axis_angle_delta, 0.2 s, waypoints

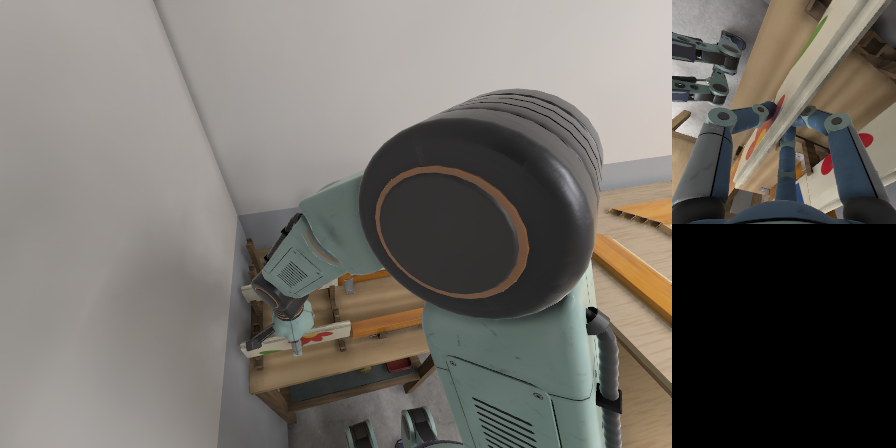R 298 240 116, 1 0 -100, 100 1 1, 9, tips 0 -17 145, 5 9 141, -5 9 142. Base. Head -12 46. Camera 55 194 739, 68 -14 -72, -20 -98 0

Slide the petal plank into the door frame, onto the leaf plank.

position: 1.4 -1.5 4.7; rotation: -0.59 0.79 -0.14 0.2; gripper: 3.5; thumb: 0.0 3.5 -2.5; index: -3.0 -2.3 -3.3; middle: 3.1 -2.3 -3.4
base: 0.0 0.0 0.0
head: -0.1 0.0
